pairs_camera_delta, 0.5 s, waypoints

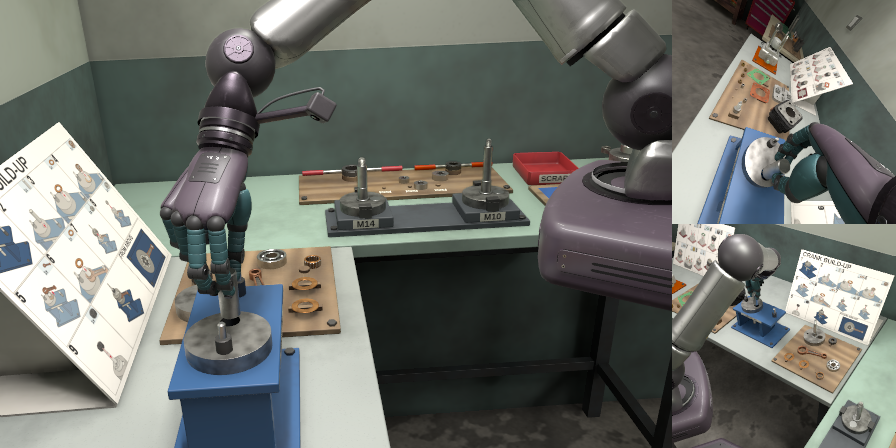R -118 58 666, 2 92 40, -28 39 -88, 15, tips 15 30 124, 24 61 126, 6 61 125, -9 41 59, -21 40 53. Base. Camera 491, -4 -92 -40

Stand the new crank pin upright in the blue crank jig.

position x=-2 y=+1 z=+1 rotation rx=+0.0 ry=+0.4 rz=+0.1 grip=-15 thumb thumb_x=+1 thumb_y=+9 thumb_z=-3 index index_x=-1 index_y=-4 index_z=-1 middle middle_x=+0 middle_y=-5 middle_z=-2 ring ring_x=-1 ring_y=+1 ring_z=-2 little little_x=+0 little_y=+2 little_z=-2 | base forward=+0 left=+0 turn_left=+0.0
